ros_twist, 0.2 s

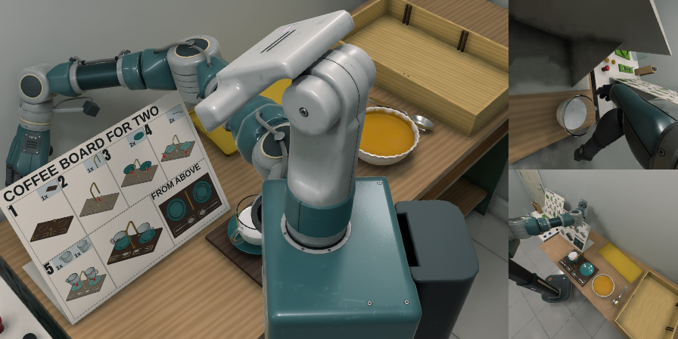R 567 -455 129, 27 -19 -94, 5 98 -19, 96, tips 15 -19 120, 21 112 121, 4 112 122, -13 113 118, -28 110 98. Base. Camera 133 440 1090, -1 -69 -72, -100 3 -1

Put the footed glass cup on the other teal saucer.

twist: {linear: {x: 0.001, y: -0.001, z: -0.067}, angular: {x: 0.00, y: 0.00, z: 0.00}}
gripper: {position: 0.096}
thumb: {thumb_x: 0.000, thumb_y: 0.000, thumb_z: 0.000}
index: {index_x: 0.000, index_y: 0.000, index_z: 0.000}
middle: {middle_x: 0.000, middle_y: 0.000, middle_z: 0.000}
ring: {ring_x: 0.000, ring_y: 0.000, ring_z: 0.000}
little: {little_x: 0.000, little_y: 0.000, little_z: 0.000}
cmd_vel: {linear: {x: 0.000, y: 0.000}, angular: {z: 0.00}}
